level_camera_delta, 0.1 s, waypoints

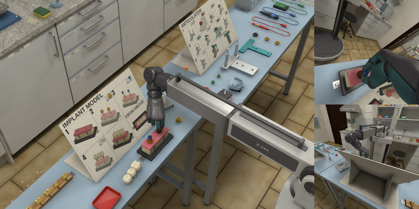R 2 1248 1091, 0 100 0, 9 0 -100, 10, tips 13 34 122, 23 58 122, 5 61 123, -8 28 64, -17 31 56. Base. Camera 2227, -1 71 70, 100 1 0

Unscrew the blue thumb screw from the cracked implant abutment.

R500500500500500500501t499500500i500501500m499501500r500500499l500500500 B501500500
